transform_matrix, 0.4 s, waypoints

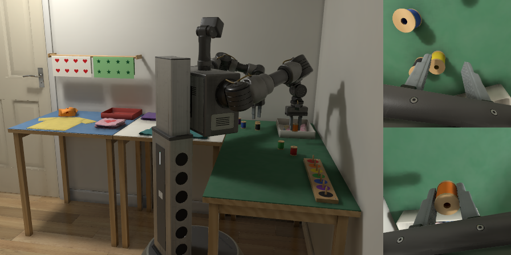R 602 -40 844, 0 0 -100, -88 47 0, 31. L 628 334 832, 0 0 -100, 95 32 0, 49. Base. Camera -782 -1461 1332, 45 86 -25, 89 -46 1
right matrix: -0.468 -0.884 0.001 0.602 -0.884 0.468 -0.004 -0.040 0.003 -0.003 -1.000 0.844; gripper: 0.031
left matrix: -0.319 0.948 -0.001 0.628 0.948 0.319 -0.001 0.334 0.000 -0.001 -1.000 0.832; gripper: 0.049
base: 0.000 0.000 0.000

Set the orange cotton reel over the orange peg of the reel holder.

right matrix: -0.522 -0.853 -0.003 0.526 -0.853 0.522 -0.003 -0.168 0.004 0.001 -1.000 0.858; gripper: 0.022
left matrix: -0.155 0.988 -0.002 0.625 0.988 0.155 0.000 0.326 0.000 -0.002 -1.000 0.833
